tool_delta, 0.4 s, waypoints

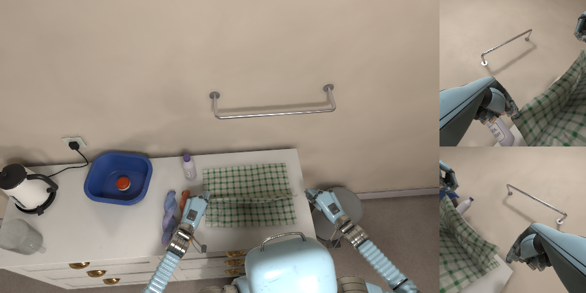R 350 1282 520, -25 86 44, -43 -50 75, 0, tips 18 84 125, 19 94 129, 6 69 79, -10 65 58, -22 62 51. L -81 1282 507, 18 86 47, -32 50 -80, 0, tips 17 -79 126, 18 -94 128, 7 -71 80, -9 -65 57, -22 -62 51. Camera 2232, -2 86 52, 100 2 0

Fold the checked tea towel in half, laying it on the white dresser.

R502494502502500499501t499518492i504476490m501499496r500500500l501500500 L502507503499501500500t501481492i504521491m501501496r500500500l500500500
